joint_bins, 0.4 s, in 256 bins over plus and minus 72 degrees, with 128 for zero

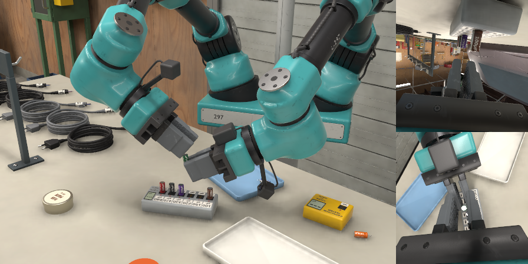R joints -9 58 55 34 70 -97, 770 -31 129, -6 78 -62, 100 7 -1, 17. L joints -8 57 68 58 48 69, 766 -13 82, 22 -87 -43, 97 24 3, 9. Camera 1389 225 435, -86 -32 -39, -35 94 -1

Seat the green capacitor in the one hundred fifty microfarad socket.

128 128 129 129 126 127 47 128 128 128 128 128 128 0
